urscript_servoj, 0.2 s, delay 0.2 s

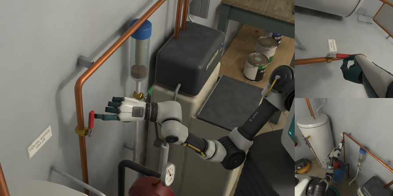R joints 34 -8 102 -29 -37 -35, 652 -273 1154, 70 -65 -28, 66 46 59, 0, tips 33 78 94, 27 105 123, 6 41 64, -10 38 59, -22 37 55. Torso joints 334. Camera 861 699 2138, -25 -69 -68, -95 30 5
servoj([0.5859, -0.1326, 1.7864, -0.5037, -0.6480, -0.6155])
rq_move(255)
set_thumb([0.033, 0.078, 0.094])
set_index([0.027, 0.105, 0.123])
set_middle([0.006, 0.041, 0.064])
set_ring([-0.010, 0.038, 0.059])
set_little([-0.022, 0.037, 0.055])
set_torso([0.334])

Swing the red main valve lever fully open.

servoj([0.6219, -0.1615, 1.7227, -0.5258, -0.6125, -0.6126])
set_index([0.027, 0.115, 0.119])
set_little([-0.021, 0.037, 0.055])
